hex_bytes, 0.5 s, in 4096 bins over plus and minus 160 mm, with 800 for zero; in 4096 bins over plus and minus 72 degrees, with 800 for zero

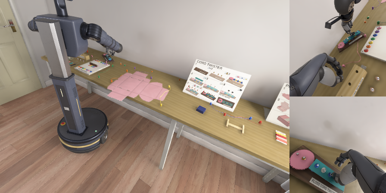R -362 665 1712, 0 100 0, 87 0 50, 26, tips 16 27 124, 23 68 125, 6 68 125, -10 41 64, -21 39 58. L -660 591 1709, 0 100 0, -84 1 -54, 19, tips 15 -30 125, 24 -63 125, 6 -64 126, -9 -41 62, -21 -39 57. Base. Camera 723, 5 59 81, 100 -8 0

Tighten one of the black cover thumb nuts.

7F97F67FF800800800A428097FB8008067F280480080080080180280D800800800800800800800800800F57800800800800800800800800800800800800800800800800800800
